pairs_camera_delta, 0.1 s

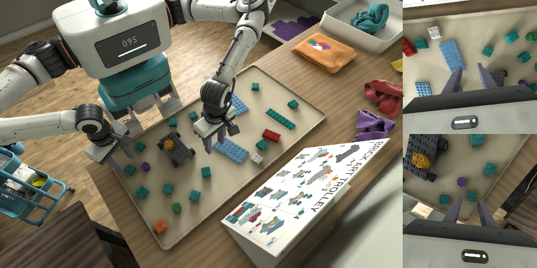R -269 99 779, 4 54 84, -49 75 -45, 48. L 46 39 776, 4 54 84, -75 57 -33, 48. Base. Camera 761, -5 -54 -84

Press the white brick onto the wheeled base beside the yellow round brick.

R: position x=+4 y=+7 z=+4 rotation rx=-0.2 ry=+0.1 rz=+0.0 | L: position x=+50 y=+9 z=-1 rotation rx=+0.2 ry=-0.2 rz=-1.1 | base forward=+0 left=+0 turn_left=+0.0
